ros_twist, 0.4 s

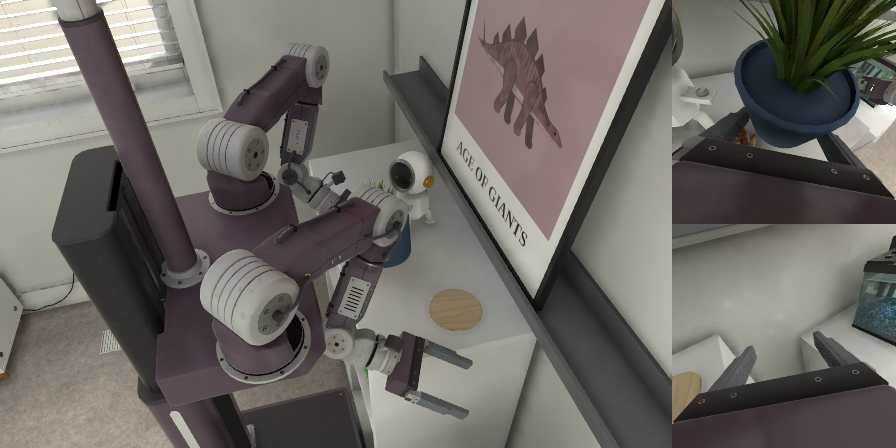R 399 -200 41, 83 -41 -39, -44 -90 0, 96. L 335 173 88, 63 -57 -52, -67 -74 0, 109. Camera 130 -683 983, 9 73 -68, 97 -21 -9

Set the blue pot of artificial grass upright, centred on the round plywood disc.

right_twist: {linear: {x: 0.001, y: 0.000, z: -0.001}, angular: {x: 0.00, y: 0.00, z: 0.00}}
right_gripper: {position: 0.096}
left_twist: {linear: {x: 0.128, y: -0.180, z: -0.033}, angular: {x: 0.00, y: 0.01, z: -0.17}}
left_gripper: {position: 0.070}
